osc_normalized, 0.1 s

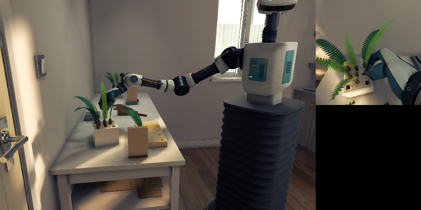R 606 -583 939, 47 44 -76, 69 -72 2, 7, tips 15 36 124, 24 58 125, 6 59 126, -10 42 56, -22 41 51. Base. Camera 1123 493 1269, -62 -74 -26, -77 64 1

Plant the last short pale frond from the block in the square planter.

[0.001, 0.002, -0.006, 0.000, 0.000, 0.000, 1.00, 0.000, 0.000, 0.000, 0.000, 0.000, 0.000, 0.000, 0.000, 0.000, 0.000, 0.000, 0.000, 0.000, 0.000, 0.000, 0.000, 0.000, 0.000]
